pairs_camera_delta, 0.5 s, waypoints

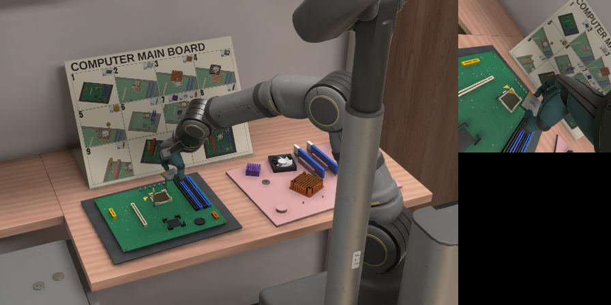R -126 50 1607, -1 86 51, -54 -44 72, 20, tips 14 16 91, 14 60 92, 5 38 54. Base. Camera 1831, 1 -85 -52

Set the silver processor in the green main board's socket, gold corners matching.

position x=-29 y=+41 z=+20 rotation rx=+0.1 ry=+5.3 rz=+3.2 grip=-15 thumb thumb_x=+1 thumb_y=+4 thumb_z=-2 index index_x=+1 index_y=-5 index_z=-2 middle middle_x=+0 middle_y=+0 middle_z=+0 | base forward=+0 left=+0 turn_left=+0.0
